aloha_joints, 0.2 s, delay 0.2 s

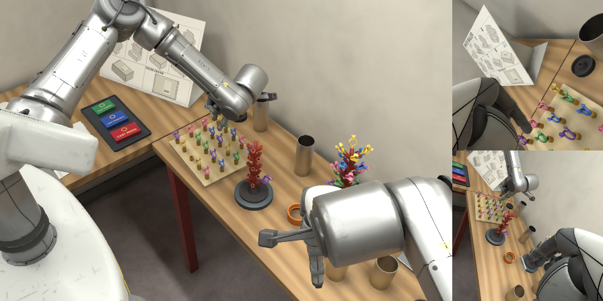R joints 80 96 -49 133 -71 64 -161, 388 -197 389, 0 0 -100, 71 70 0, 104, tips 9 -10 133, 25 112 135, 7 113 135, -11 113 131. L joints 100 53 -120 103 85 -88 131, 628 351 142, -29 12 -95, -31 -95 -2, 15, tips 15 -28 134, 16 -73 136, 7 -47 80, -11 -44 71. Torso joints 721. Base. Camera 69 -405 960, 43 56 -71, 77 -64 -3
[1.753, 0.919, -2.101, 1.790, 1.490, -1.539, 2.295, 0.15, 0.015, -0.028, 0.134, 0.016, -0.073, 0.136, 0.007, -0.047, 0.080, -0.011, -0.044, 0.071, 1.405, 1.671, -0.851, 2.328, -1.236, 1.111, -2.816, 1.00, 0.009, -0.010, 0.133, 0.025, 0.112, 0.135, 0.007, 0.113, 0.135, -0.011, 0.113, 0.131, 0.721, 0.000, 0.000, 0.000]

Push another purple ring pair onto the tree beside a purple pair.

[1.688, 1.100, -2.159, 1.847, 1.453, -1.491, 2.327, 0.15, 0.015, -0.028, 0.134, 0.016, -0.072, 0.136, 0.007, -0.047, 0.080, -0.011, -0.043, 0.070, 1.404, 1.671, -0.852, 2.328, -1.238, 1.111, -2.816, 1.00, 0.009, -0.010, 0.133, 0.025, 0.112, 0.135, 0.007, 0.113, 0.135, -0.011, 0.113, 0.131, 0.721, 0.000, 0.000, 0.000]
